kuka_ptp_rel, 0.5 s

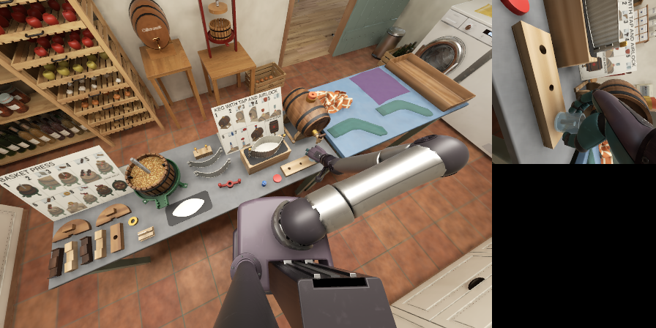R joints 68 73 23 103 -69 -27 -53, 471 -260 63, 42 -38 -82, 67 74 0, 37, tips 15 19 124, 24 70 126, 6 70 125, -10 40 65, -21 39 59. Torso joints 806. Base. Camera 5 150 911, 45 -1 -89, -2 -100 0

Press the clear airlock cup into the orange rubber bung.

PTP_REL {A1 2.22, A2 -11.86, A3 6.41, A4 4.57, A5 -7.57, A6 6.17, A7 13.54}
GRIP(19.6)
SET_thumb({thumb_x 1.0, thumb_y 14.6, thumb_z -6.3})
SET_index({index_x -1.3, index_y -7.8, index_z -2.5})
SET_middle({middle_x 0.1, middle_y -8.2, middle_z -3.0})
SET_ring({ring_x 0.0, ring_y -0.5, ring_z -2.7})
SET_little({little_x 0.3, little_y 0.0, little_z -2.9})
